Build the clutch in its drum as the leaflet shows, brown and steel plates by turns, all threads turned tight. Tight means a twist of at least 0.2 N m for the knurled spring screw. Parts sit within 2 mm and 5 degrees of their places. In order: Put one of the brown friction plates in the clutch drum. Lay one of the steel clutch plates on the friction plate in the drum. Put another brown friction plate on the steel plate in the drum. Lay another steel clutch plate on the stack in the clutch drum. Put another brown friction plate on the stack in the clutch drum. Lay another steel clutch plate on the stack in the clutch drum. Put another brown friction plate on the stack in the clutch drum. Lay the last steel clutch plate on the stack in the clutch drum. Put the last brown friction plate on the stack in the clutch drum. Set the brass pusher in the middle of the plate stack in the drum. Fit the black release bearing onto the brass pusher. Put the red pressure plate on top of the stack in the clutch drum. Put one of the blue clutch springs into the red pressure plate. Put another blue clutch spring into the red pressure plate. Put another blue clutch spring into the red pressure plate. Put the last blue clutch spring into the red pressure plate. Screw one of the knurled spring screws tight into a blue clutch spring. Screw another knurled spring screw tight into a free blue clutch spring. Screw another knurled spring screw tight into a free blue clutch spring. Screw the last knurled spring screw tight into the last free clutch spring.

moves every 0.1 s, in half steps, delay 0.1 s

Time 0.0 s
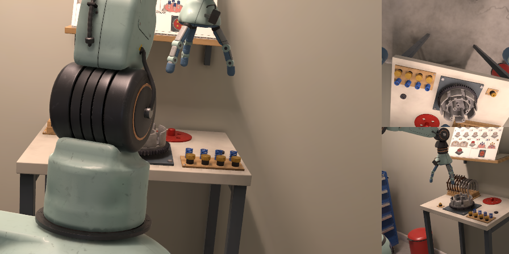C513 R507532541500600500402500519142t500418647i571541647m429541647e484448461

hold
R500492500
R500478502e500478500
R500468502502500500500e500462502
R501474504e500460502
R500498502498500500500e501480504
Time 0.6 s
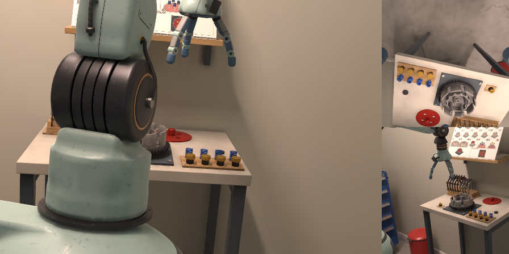C513 R507526541500600501402500519142t500418647i571541647m429541647e484444460

R499502496
hold
R499498496500500500500
hold
hold
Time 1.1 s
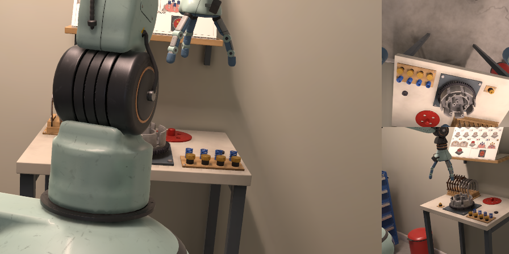C513 R507527541500600500402500519142t500418647i571541647m429541647e484442461

Rt500497498i503502498m497502498
Rt500488493i511506494m489506494
Rt500479486i519511487m481511487
R500498500t500478483i521512484m479512484
Rt500484487i515509487m485509487
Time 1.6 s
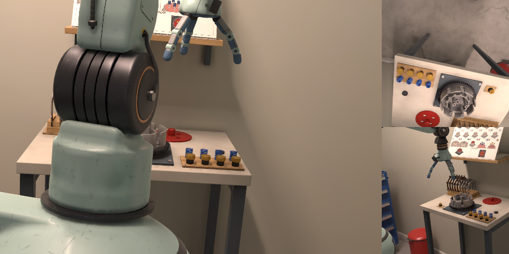C513 R507527541500600500402500519142t500402637i584548639m416548639e484442461

hold
hold
hold
R497508494498502498500t500504503i496498503m504498503
R496516484493504493500t500512510i489493508m511493508
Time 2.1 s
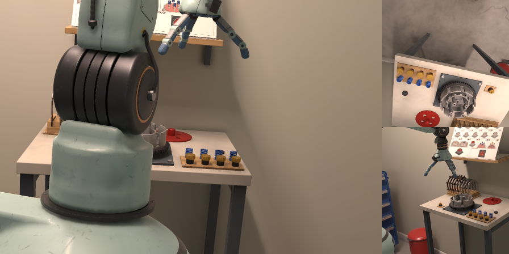C513 R507526541500600500402500519142t500391627i595555629m405555629e484442461

R492528471488506486500i489493508m511493508
R488542457485510478500t500508506i495497504m505497504
R483556440481514466500t500513507i485491508m515491508
R483566424479516454500t500504503i497498503m503498503
R484564419484514446500t500512506i481489509m519490509
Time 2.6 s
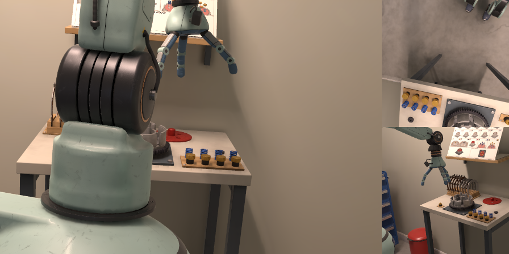C513 R505538529521597485407524527142t500408639i579545640m421545640e482441461

R489558421489508441500t500497499i503502498m497502498
R495546434496504444500
R497534450501500453500
R499520468503498467500t500498499
R500510484505498481500
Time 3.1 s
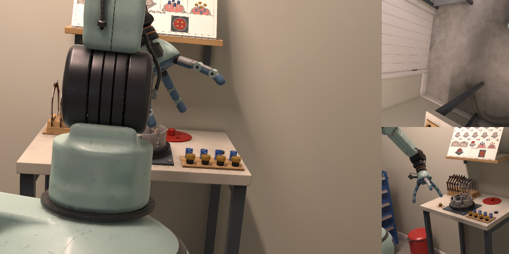C513 R504550512560577479429564529142t500406640i579546640m421546640e475442463

R501504494i501501500m499501500
hold
hold
hold
B502501501
B509505505
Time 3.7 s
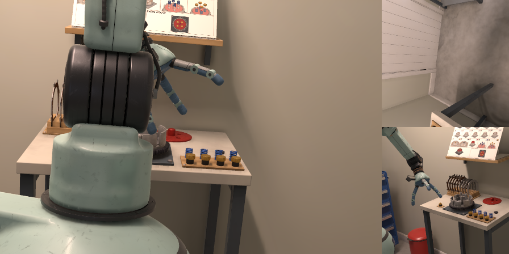C513 R505551510567572481434569530142t500406639i581547639m419547639e474442464

B519510512
B529516518
B538521523
B545525527
B552529531
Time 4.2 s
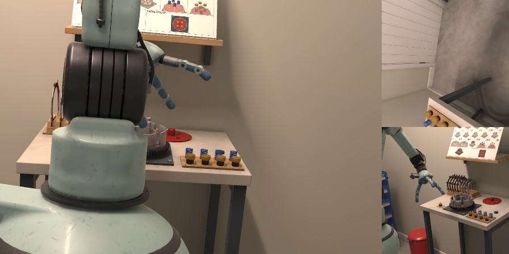C513 R498550521567572484433569527142t500406639i581547639m419547639e468442476

B555531533
B557533534
B557533534
B555531533
B553530533
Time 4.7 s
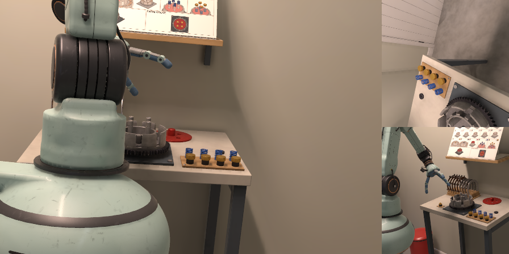C513 R473551558569572493430569518142t500406639i581547639m419547639e451442507

B548527530
B541523525
B533518520
B524513514
B514508509
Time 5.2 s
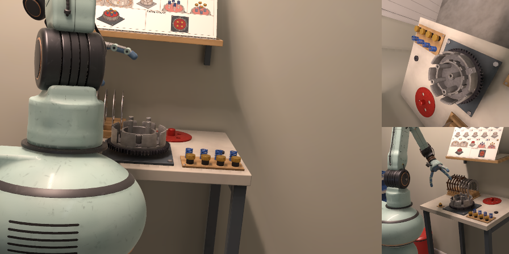C513 R450551583569572500428569510142t500406639i581547639m419547639e434442530

hold
hold
hold
hold
hold
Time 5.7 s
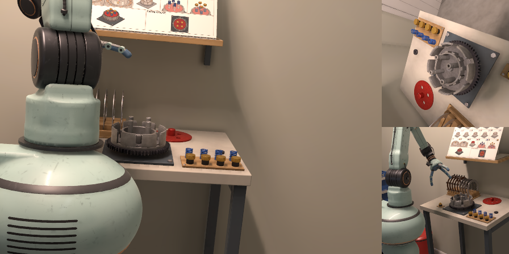C513 R448551586569572501428569509142t500406639i581547639m419547639e431442533

hold
hold
hold
E488497
E462489
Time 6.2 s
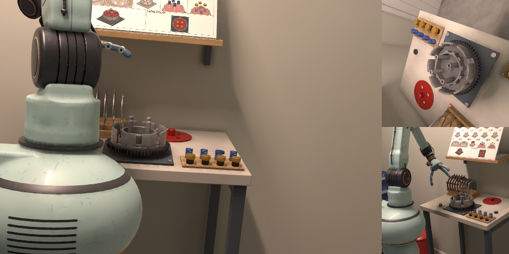C513 R447551586569572501428569509142t500406639i581547639m419547639e431442533

E429480
E404474
E396472
E409475
E440483
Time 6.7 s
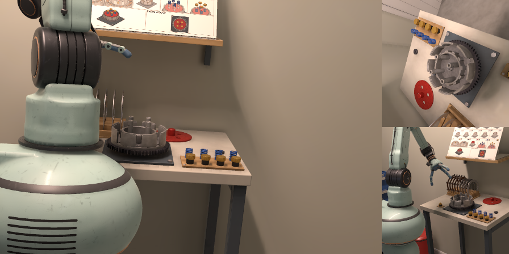C513 R447551586569572501428569509142t500406639i581547639m419547639e431442533

hold
hold
hold
hold
hold
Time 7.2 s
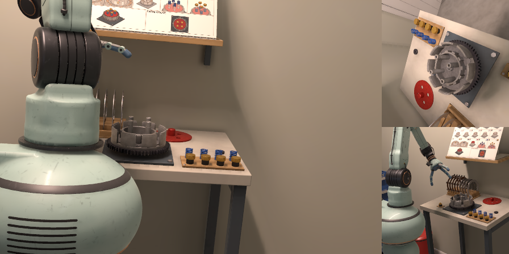C513 R447551586569572501428569509142t500406639i581547639m419547639e431442533

hold
R485502506501498497500
R466506513501496493500
R440512522500492485500
R415516531500490480500
R402518537501488478500
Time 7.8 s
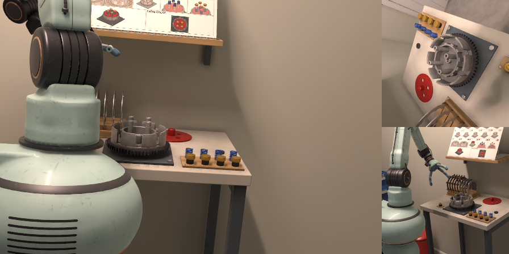C513 R438552590575567504433574506142t500406639i581547639m419547639e426445538

R396520542502486475500
R396522546502486475500
R401522548500486476500
R411526557500488476500
R421534568502490475500
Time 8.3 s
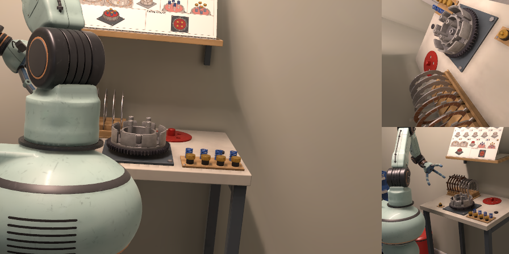C513 R411557603587548514452588500142t500406639i581547639m419547639e402462552

R433542580501490473500
R443546589501492473500
R454546593501494473500
R459546595501494473500
R463546595502492475500
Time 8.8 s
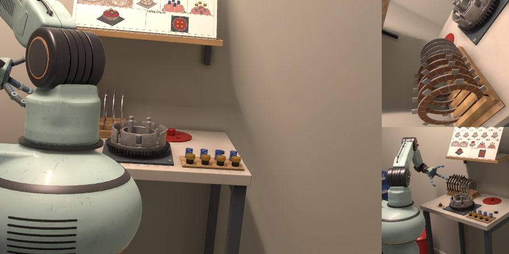C513 R394567625595525519475597498142t500406639i581547639m419547639e384493565

R468542586501494478500
R477530563502496484500
R487518539501496488500
R496506521
hold
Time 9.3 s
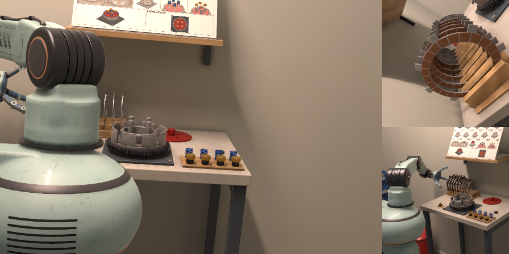C513 R387575642597510522490599498142t500406639i581547639m419547639e380529572

hold
hold
R507506501
R514514502499502498500
R528526503501506497500
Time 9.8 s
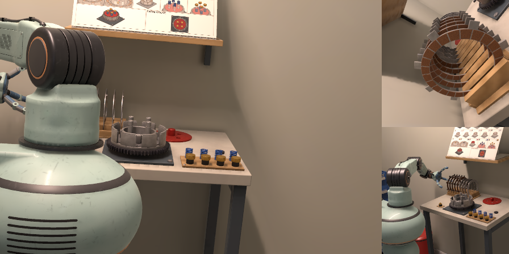C513 R388576643597510523490600498142t500406639i581547639m419547639e380530572

R537534504501510497500
R540530506501510497500
R542526506498508496500
R537518504500508496500
R532512503500506496500
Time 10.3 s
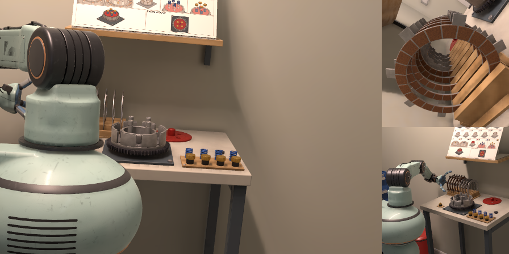C513 R398583643599507515494600499142t500406639i581547639m419547639e384537575

R523506503499504498500
R514504502
R507502501500502500500
hold
hold
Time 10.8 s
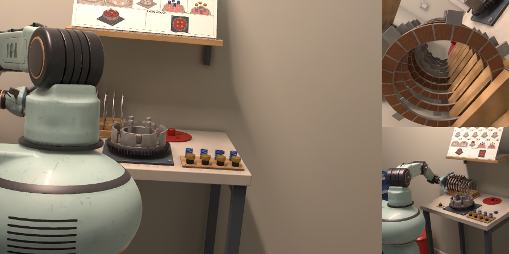C513 R403585644599505512495600499142t500406639i581547639m419547639e387539577

Rt500506503i496498503m504497503
hold
Rt500504503i496497503m504498503
Rt500502502i496497503m503498503
Ri496498503m503498503
Rt500503502m503498502
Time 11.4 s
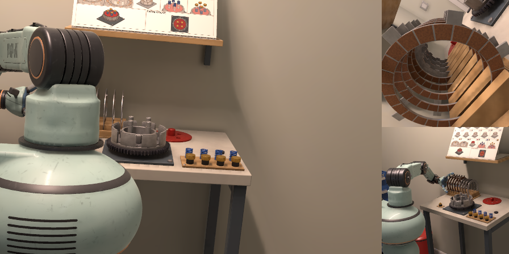C513 R403585644599505512495600499142t500411643i577544643m423545643e387539577

Rt500503501i495497502m506496503
Rt500502501i499499500m501499500
Rt500503501i493496503m508496503
Rt500502501i500500501m500501500
Rt500505502i493496504m506497503
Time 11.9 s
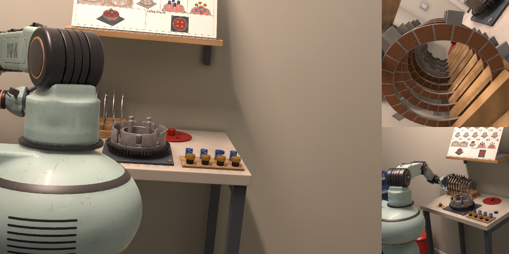C513 R403585644599505512495600499142t500416645i570541646m430541646e387539577

Rt500502501i501500500m499500500
Ri500499500m501499501
Rt500502501i501501499m499500500
Rt500501501i496498500m505497500
Rt500504501i496498501m504497501
Rt500511503i489493504m511493504
Rt500518504i481489505m519489505
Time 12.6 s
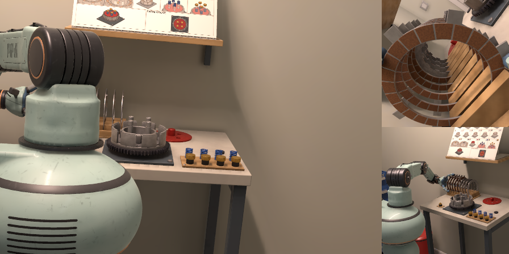C513 R403585644599505512495600499140t500419647i566539648m434539647e387539577

Rt500520505i478487505m521487505
Rt500521503i478486503m516489502
Ri479485503m515489502
hold
Rt500520504i480484503
Rt500515504i485488503m511492502
Rt500505502i495496502m504497501
Rt500499500i501501500m499501500
Rt500498500i503502500m497502500
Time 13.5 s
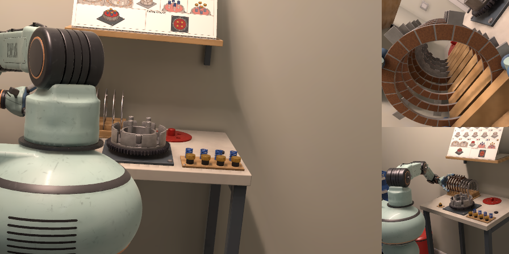C513 R403585644599505512495600499136t500419646i565539648m439537649e387539577

Rt500496500i504502499m495502499
Rt500488494i514507493m484508492
Rt500488493i512506494m484508492
Rt500494496
Rm495502497
Rt500502501
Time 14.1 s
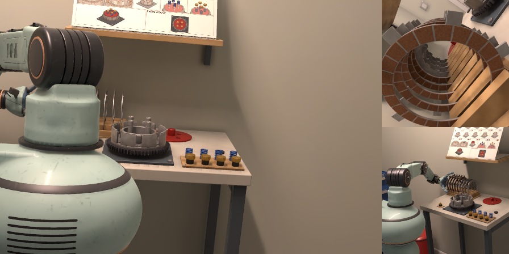C513 R403585644599505512495600499142t500407640i578545642m423545642e387539577

Rm499500500
hold
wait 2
R498500501
R496500500t500505503i496497503m505497503
hold
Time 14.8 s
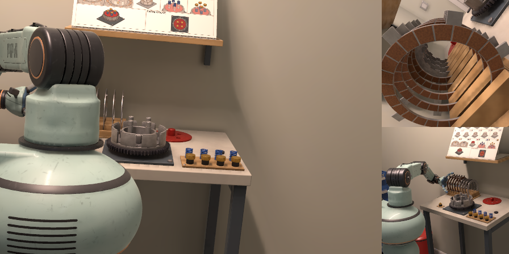C513 R403585644599505512495600499142t500409641i578546642m421545642e387539577

Rt500504503
Rt500501500i495497502m503498501
Rt500506502i488493504m511494504
Rt500501500i496498501m503498501
Rt500501501i502501499m499501500
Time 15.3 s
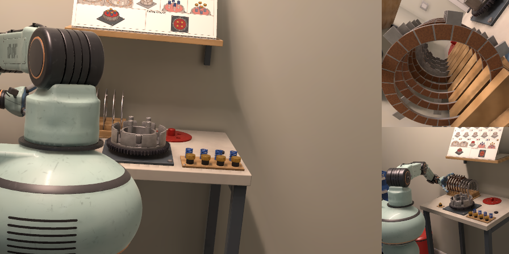C513 R402585644599505512495600499142t500414644i573542646m427542645e387539577

hold
Rt500502502i502501500m499501501
hold
Rt500503502i497498502m499500500
Rt500507502i491495503m505496502
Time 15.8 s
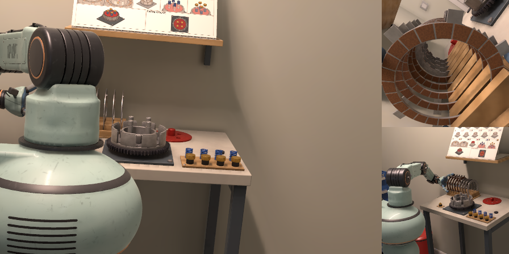C513 R402585644599505512495600499142t500417646i572541646m428542646e387540577

Rt500513503i484491504m512492504
Rt500518504i478487505m520488506
Rt500520504i478486504m520488505
Rt500520504i480485504m511492502
Rt500518504i480484504m509493502
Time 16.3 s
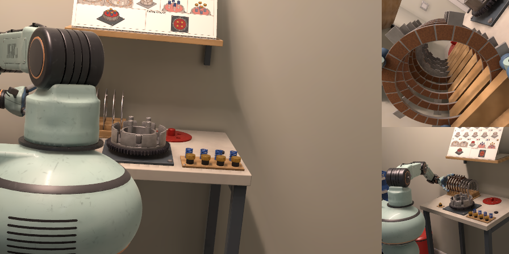C513 R402584644599505512495600499132t500422647i563538649m439536650e387539577

hold
Ri481483503m509492502
hold
R500494500t501519504i482482503m508492502
R500484500
R500468500t501519504i483480503
R499458494
